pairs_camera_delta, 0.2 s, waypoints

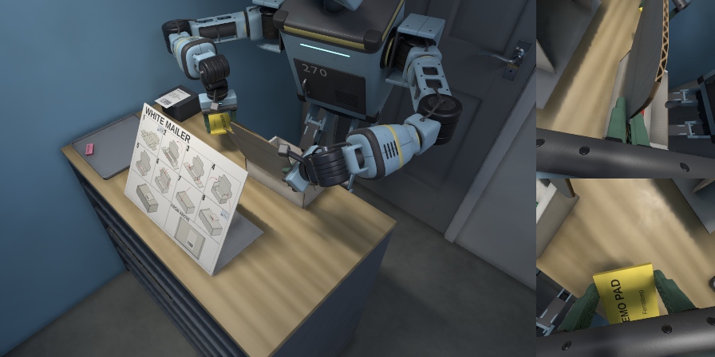R -154 -170 1203, 1 71 71, -97 19 -18, 73. L 53 -23 968, -38 0 93, 61 -75 25, 3. Base. Camera 836, -2 -71 -71

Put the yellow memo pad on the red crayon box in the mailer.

R: position x=+61 y=+7 z=-8 rotation rx=-0.2 ry=-8.5 rz=-8.5 grip=-10 | L: position x=+0 y=+0 z=+0 grip=-3 | base forward=+0 left=+0 turn_left=+0.0
